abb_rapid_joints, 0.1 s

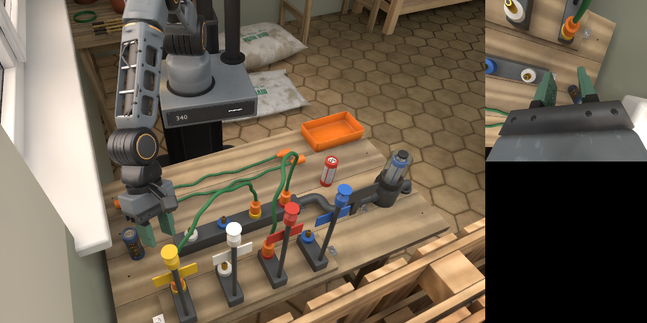R joints 18 38 91 30 26 -80, 636 -141 123, 50 7 -86, 55 -80 26, 38. Torso joints 464. Base. Camera 1049 -69 752, -66 17 -73, 23 97 1
MoveAbsJ [17.7,38.5,90.9,30.1,25.7,-80.3], vmax, fine, tool0;
g_MoveTo 37.7;
Set_torso [463.9];
Set_base [0.0,0.0,0.0];

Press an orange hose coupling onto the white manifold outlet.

MoveAbsJ [16.2,34.9,94.1,3.4,29.1,-71.1], vmax, fine, tool0;
